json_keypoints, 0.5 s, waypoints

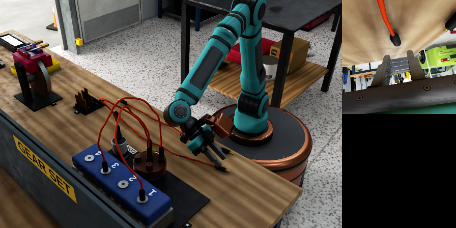R 546 509 50, -49 60 -63, -78 -63 0, 30. Camera 1065 1336 929, -30 -76 -58, -93 38 -1
{"arm": {"points": [605.4, 436.8, 125.2, 566.1, 525.0, 49.7, 526.9, 493.1, 49.8]}}

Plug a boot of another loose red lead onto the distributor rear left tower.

{"arm": {"points": [604.5, 436.0, 92.6, 565.8, 524.5, 17.0, 526.6, 492.6, 16.7]}}
